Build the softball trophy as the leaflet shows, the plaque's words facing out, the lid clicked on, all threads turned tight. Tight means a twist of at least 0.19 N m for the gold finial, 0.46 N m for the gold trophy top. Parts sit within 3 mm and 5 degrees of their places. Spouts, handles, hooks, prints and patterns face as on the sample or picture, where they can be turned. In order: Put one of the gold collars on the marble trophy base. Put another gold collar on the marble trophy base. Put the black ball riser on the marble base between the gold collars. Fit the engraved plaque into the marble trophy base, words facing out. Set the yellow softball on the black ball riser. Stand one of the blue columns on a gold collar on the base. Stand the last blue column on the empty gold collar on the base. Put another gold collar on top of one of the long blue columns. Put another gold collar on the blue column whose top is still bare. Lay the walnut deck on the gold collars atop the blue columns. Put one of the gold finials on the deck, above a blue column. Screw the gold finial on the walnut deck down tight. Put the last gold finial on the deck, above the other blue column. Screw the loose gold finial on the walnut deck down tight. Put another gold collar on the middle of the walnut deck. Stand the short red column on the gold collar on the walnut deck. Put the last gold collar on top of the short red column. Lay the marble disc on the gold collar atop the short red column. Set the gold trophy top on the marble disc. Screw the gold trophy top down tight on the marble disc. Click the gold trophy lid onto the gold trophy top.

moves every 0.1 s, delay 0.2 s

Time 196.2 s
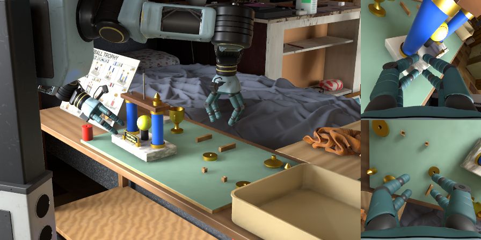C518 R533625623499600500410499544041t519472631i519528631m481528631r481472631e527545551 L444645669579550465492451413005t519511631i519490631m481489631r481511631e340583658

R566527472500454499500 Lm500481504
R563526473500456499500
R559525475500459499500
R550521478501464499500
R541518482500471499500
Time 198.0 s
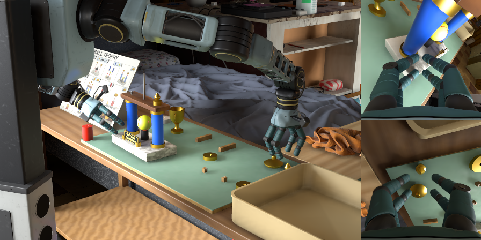C518 R573643606500600500411500454041t519472631i519528631m481528631r481472631e527553556 L444646669579550465492451413005t519511631i519490631m481489631r481511631e340583658

hold
hold
R498509500
R498519500500500499500
R498528500
R499531500
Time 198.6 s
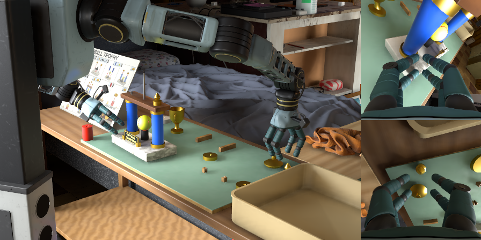C518 R572645606500600500411500454041t519472631i519528631m481528631r481472631e527554556 L444646669579550465492451413005t519511631i519490631m481489631r481511631e340583658

R499529500e498514513
R499523499
R500514499
R499507500
hold
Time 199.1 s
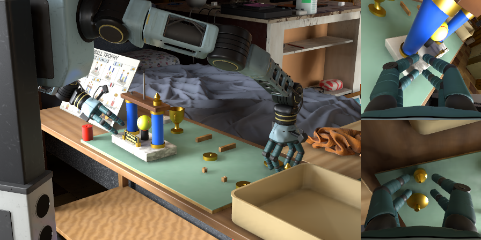C518 R572656606500600500411500454041t519472631i519528631m481528631r481472631e526559560 L444646669579550465492451413005t519511631i519490631m481489631r481511631e339583658

hold
hold
Rt500506500i500495500m500494500r500505500
Rt500511500i500489500m500490500
Rt500505500m500493500r500505500
Rt500505500i500496500m500495500r500505500
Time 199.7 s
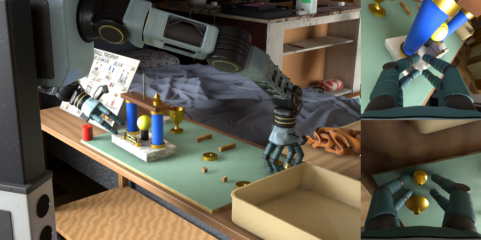C518 R572657606500600500411500454036t519474631i519526631m481526631r481474631e526560561 L444646669579550465492451413005t519511631i519490631m481489631r481511631e339583658

Rt500503500i500497500m500497500r500505500
Rt500506499i500492498m500492498r500508498
Rt500516493i500474488m500475489r500525489
Rt500519491i500469484m500472485r500528486
R500498500t500515493i500474488m500482491r500517491
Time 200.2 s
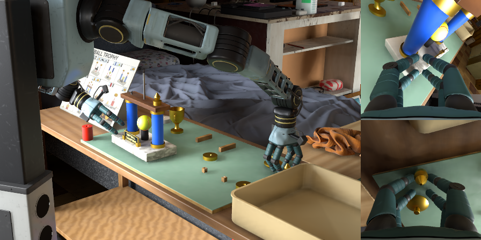C518 R572657606500600500411500454022t519481631i519519631m481516630r481483630e526560561 L444646669579550465492451413005t519511631i519490631m481489631r481511631e339583658

R500490500t500514495i500477491m500492497r500507497
R498481502t500512496i500480492m500495498r500505498
R493475510500499500500t500507499i500488497m500503502r500497502
R486473521t500506499i500489497m500504502r500496502
R477472535t500505499i500491497m500504502r500496502
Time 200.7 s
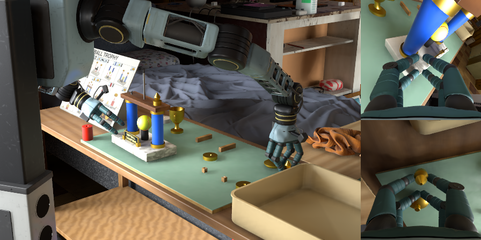C518 R572654606501600500411500454020t519482630i519518631m481505626r481493626e527559560 L444646669579550465492451413005t519511631i519490631m481489631r481511631e339583658

R469472547500498500500t500505499i500492498m500504502r500495502
R462471554t500504499m500504502
R458470557500498500500i500493498r500497501
R455469557500498500500m500503501r500497501
R454469556500498500500
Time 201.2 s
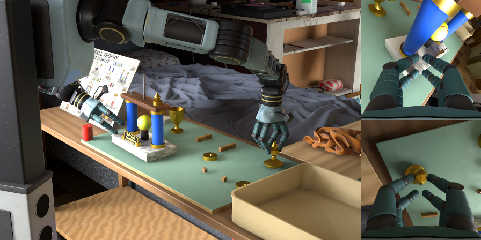C518 R563644621501600500412500452022t519481631i519519631m481511629r481487629e527556561 L444646669579550465492451413005t519511631i519490631m481489631r481511631e339583658

R451469555500498500500t500503499i500494498m500502500
R449469553500498501500m500502500r500498500
R447468550500498501500t500504499m500501500r500499500
R446468547500498501500t500506498i500491497m500497499r500503499e496502532
R444468545500497500500t500509498i500487496m500493498r500507498
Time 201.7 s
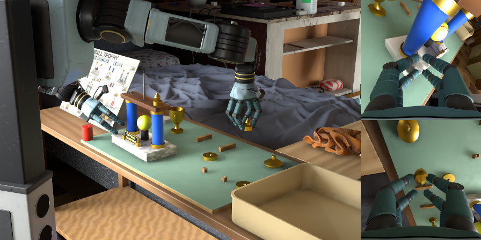C518 R545632642501600500414500450022t519480631i519519631m481513630r481485630e527558569 L444646669579550465492451413005t519511631i519490631m481489631r481511631e339583658

R442468543t500510497i500486495m500492497r500508497
R440468540500497500500t500509497
R438469537t500506498i500489497m500501500r500499500 Lm500480505
R436469534500498500500t500505499i500492498m500504502r500496502
R434469532500498500500t500504499i500493498m500506502r500494502
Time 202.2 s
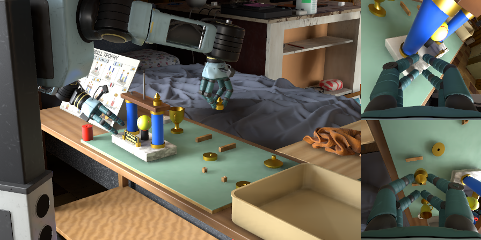C518 R523620659501600500415500447021t519482631i519518631m481507627r481491627e525559581 L444646669580550465492451413005t519511631i519490631m481489631r481511631e339583658

R433469529500498500500t500503499i500494498m500506502r500494502
R432469526500498501500t500503499i500495498
R431469522500498501500t500502499m500504501r500496501e480495539
R430470519500497501500t500504499i500493498m500501500r500499500e478493539 Lm500480504
R429470516t500506498i500489497m500496499r500504499
